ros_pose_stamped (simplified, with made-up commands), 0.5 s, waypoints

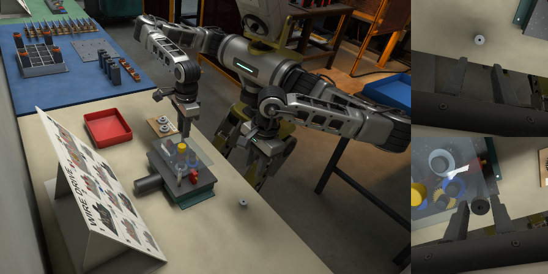R 384 15 949, 1 0 -100, -25 -97 0, 32. L 353 285 983, 0 0 -100, -15 -99 0, 36. Base. Camera 857 584 1517, -56 -55 -62, -75 65 10
right_pose: {position: {x: 0.3843, y: 0.0149, z: 0.9487}, orientation: {x: 0.992, y: -0.125, z: 0.003, w: 0.000}}
right_gripper: {position: 0.0316}
left_pose: {position: {x: 0.3535, y: 0.2848, z: 0.9828}, orientation: {x: 0.997, y: -0.073, z: -0.002, w: 0.000}}
left_gripper: {position: 0.0360}
base: {forward: 0.0000, left: 0.0000, turn_left: 0.000}

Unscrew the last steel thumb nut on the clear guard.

right_pose: {position: {x: 0.3844, y: 0.0148, z: 0.9483}, orientation: {x: 0.772, y: -0.635, z: 0.002, w: -0.002}}
left_pose: {position: {x: 0.3535, y: 0.2847, z: 0.9829}, orientation: {x: 0.997, y: -0.073, z: -0.002, w: 0.000}}
